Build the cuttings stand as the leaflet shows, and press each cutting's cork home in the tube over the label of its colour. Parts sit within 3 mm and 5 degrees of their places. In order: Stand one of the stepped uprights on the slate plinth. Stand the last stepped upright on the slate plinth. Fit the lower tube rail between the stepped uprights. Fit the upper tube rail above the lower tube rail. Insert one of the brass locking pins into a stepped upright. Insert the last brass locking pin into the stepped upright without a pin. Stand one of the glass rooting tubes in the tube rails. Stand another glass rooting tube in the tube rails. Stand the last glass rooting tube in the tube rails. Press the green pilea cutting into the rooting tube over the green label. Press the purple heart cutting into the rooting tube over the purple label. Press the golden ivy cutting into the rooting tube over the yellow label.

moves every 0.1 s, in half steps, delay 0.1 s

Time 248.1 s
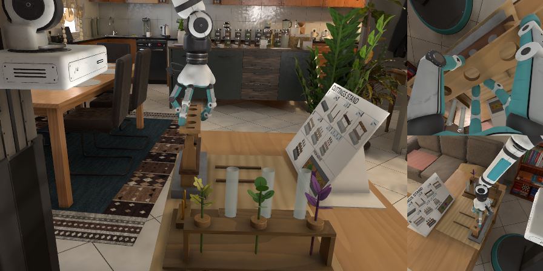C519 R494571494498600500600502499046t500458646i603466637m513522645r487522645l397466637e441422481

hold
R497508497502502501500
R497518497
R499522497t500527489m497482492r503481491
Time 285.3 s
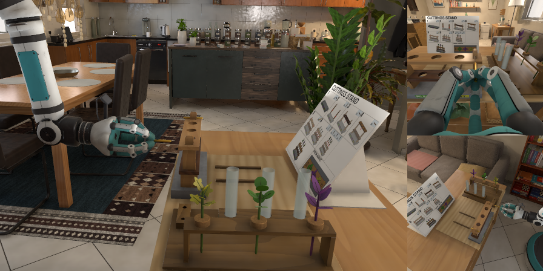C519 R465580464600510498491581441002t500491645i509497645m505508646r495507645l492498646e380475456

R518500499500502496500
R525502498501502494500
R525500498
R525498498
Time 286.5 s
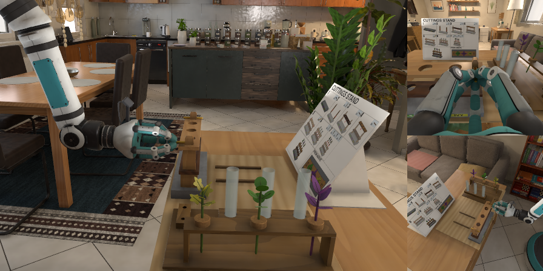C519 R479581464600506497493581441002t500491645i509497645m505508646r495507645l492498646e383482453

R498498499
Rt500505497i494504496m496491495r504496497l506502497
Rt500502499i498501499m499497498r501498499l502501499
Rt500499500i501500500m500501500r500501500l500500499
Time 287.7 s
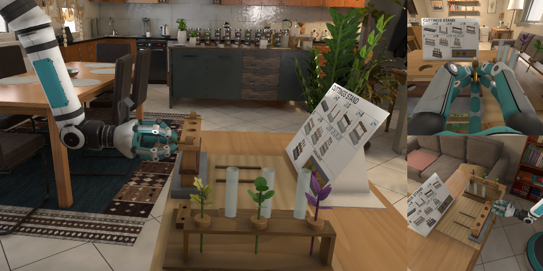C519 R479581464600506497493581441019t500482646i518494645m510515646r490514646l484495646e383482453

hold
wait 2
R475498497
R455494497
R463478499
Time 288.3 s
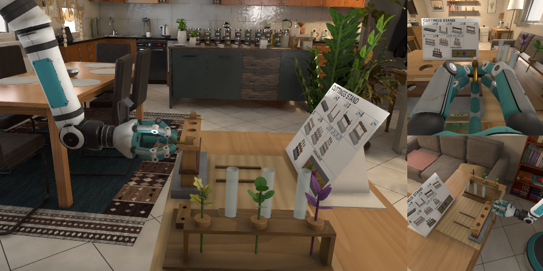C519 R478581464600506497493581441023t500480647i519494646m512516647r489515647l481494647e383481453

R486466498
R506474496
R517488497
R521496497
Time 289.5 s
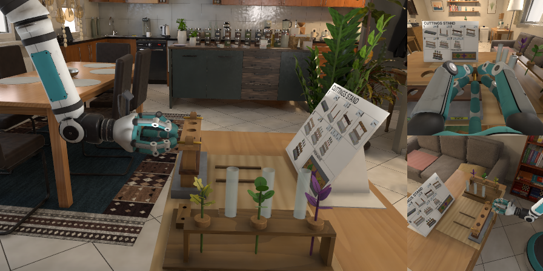C519 R479576464600506497493581441023t500480647i519494646m512516647r489515647l481494647e383477452

R468496498502502501500
R441496495507504503500
R424492487524510509500
R425488477542518515500
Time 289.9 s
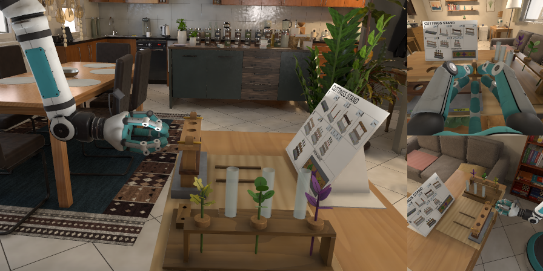C519 R471576464600508496491583445023t500480647i519494646m512516647r489515647l481494647e381475454

R437486469555526519500
R453484468563532520500
R462484467566536519500
R464484468566540515500
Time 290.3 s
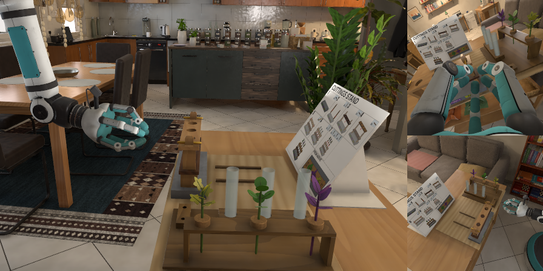C519 R459574458595525484473595486023t500480647i519494646m512516647r489515647l481494647e375462456

R464484468565542512500
R464484468564542509500
R466484469561544506500
R468484470562546504500
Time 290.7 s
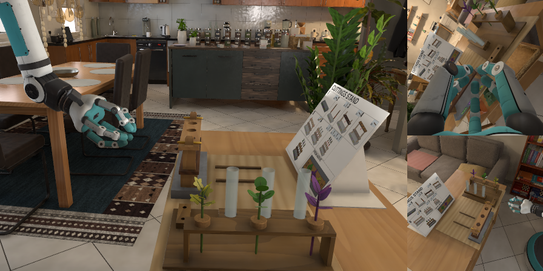C519 R451571451587542472471587540023t500480647i519494646m512516647r489515647l481494647e369450454

R468486470561546502500
R468486470559548501500
R468486470557550500500
R469486471557550500500
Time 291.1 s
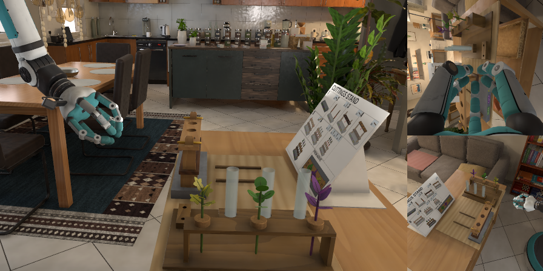C519 R444569445576556466492559580023t500480647i519494646m512516647r489515647l481494647e363441450

R469486471555550499500
R469486471554552496500
R471486471554554496500
R470488473553554496500
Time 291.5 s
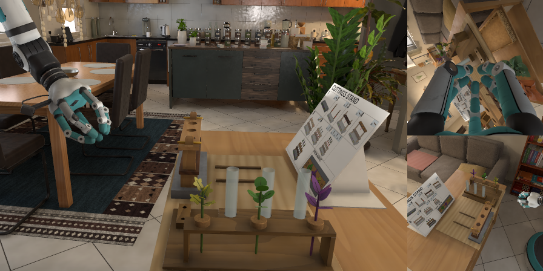C519 R437567439563569465532517593023t500480647i519494646m512516647r489515647l481494647e356431443

R471488471553554496500
R471488471551556495500
R471488471550556497500
R470488473548556496500
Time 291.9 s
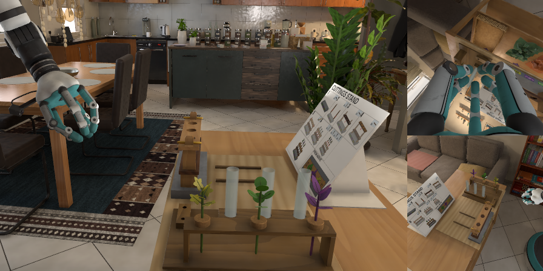C519 R431565434554578469564486576023t500480647i519494646m512516647r489515647l481494647e352427439

R470488473546556495500
R474488475544556496500
R479490479537546497500
R484494482528534497500
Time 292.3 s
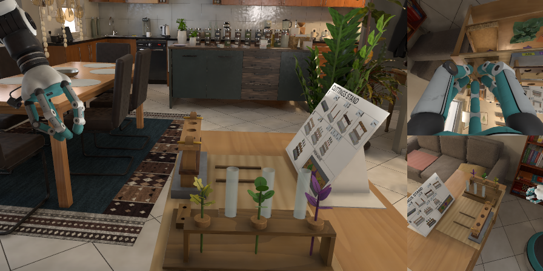C519 R425563429546586476587462532023t500480647i519494646m512516647r489515647l481494647e346421431

R490496489514520498500
hold
hold
hold
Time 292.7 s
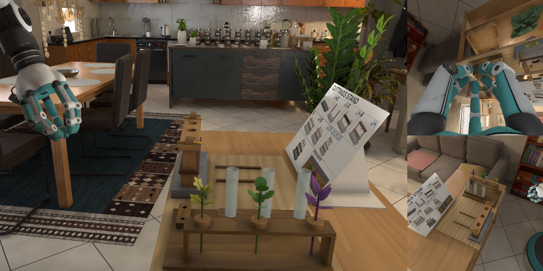C519 R424563428545587478589459522023t500480647i519494646m512516647r489515647l481494647e345421430

hold
hold
R497500497
hold
hold
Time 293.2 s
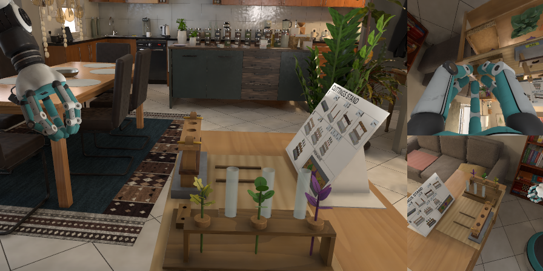C519 R424563428545587478589460522023t500480647i519494646m512516647r489515647l481494647e345421430

hold
Rt500491499i506498500m504505500r496505500l494498500
Rt500490499
Rt500488500i506498499m504506500r496505499l493498500
Rt500485501i506497499r496505499
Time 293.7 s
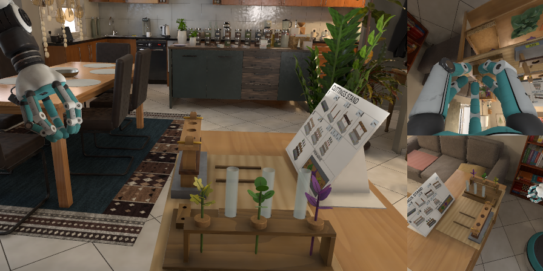C519 R424563428545587478589460522033t500473646i523493646m514519647r486519646l477493646e345421430

R496498498t500483501i507497500r496506499
Rt500483500i509497501m501501500r495507500
Rt500485500i510497501r494508501
Rt500491500i510497501r494508501
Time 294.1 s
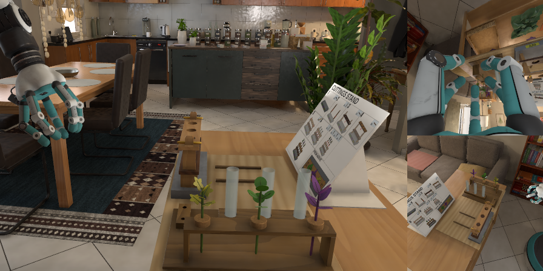C519 R424563428545587478589460522054t500454647i531490646m516523647r482525645l473491647e345421430

Ri510497501
Ri510497501
Ri510497500
Ri509497499
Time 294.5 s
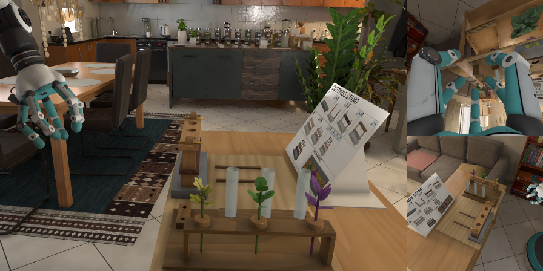C519 R424563428545587478589460522066t500445647i542486647m517523647r476532646l473491647e345421430

Ri507498499
B504500500
Ri502499500 B510500500
B517500500
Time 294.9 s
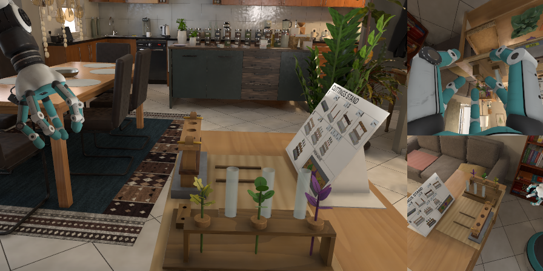C519 R424563428545586478589459522067t500445647i551484646m517523647r476533646l473491647e346421430

B524500500
B531500501
B536500501
B541500500
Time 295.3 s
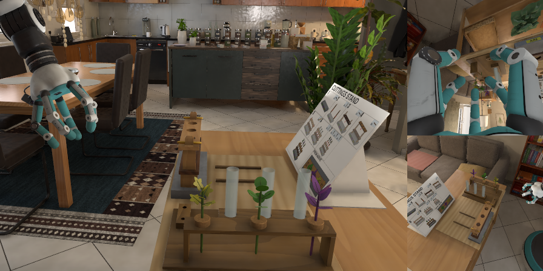C519 R433563428545586478589459522067t500445647i552483647m517523647r476533646l473491647e355421430

B546499500
B549499501
B551500501
B553500500
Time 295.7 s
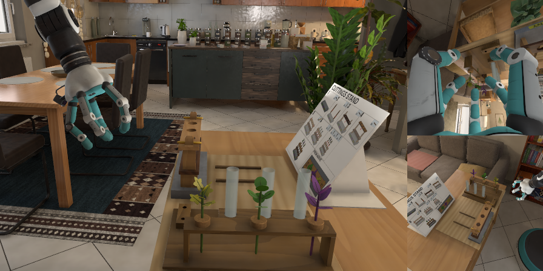C519 R452563428545586478589460522067t500445647i552483647m517523647r476533646l473491647e374421430

B553500500
B553500501
B551500501
B548500501
